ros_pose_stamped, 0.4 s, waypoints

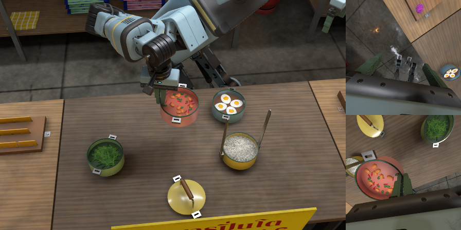R 284 -552 238, 0 -1 -100, -81 -58 0, 4. L 505 130 272, 0 0 -100, 0 -100 0, 110. Camera 835 -1084 1151, -42 45 -79, 73 68 0
right_pose: {position: {x: 0.2845, y: -0.5516, z: 0.2380}, orientation: {x: 0.889, y: -0.458, z: 0.003, w: 0.002}}
right_gripper: {position: 0.0042}
left_pose: {position: {x: 0.5054, y: 0.1301, z: 0.2717}, orientation: {x: -1.000, y: -0.001, z: 0.000, w: 0.000}}
left_gripper: {position: 0.1100}

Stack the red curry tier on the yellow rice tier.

right_pose: {position: {x: 0.3003, y: -0.5187, z: 0.2938}, orientation: {x: 0.811, y: -0.585, z: 0.004, w: -0.003}}
right_gripper: {position: 0.0000}
left_pose: {position: {x: 0.5052, y: 0.1305, z: 0.2718}, orientation: {x: -1.000, y: -0.001, z: 0.000, w: 0.000}}
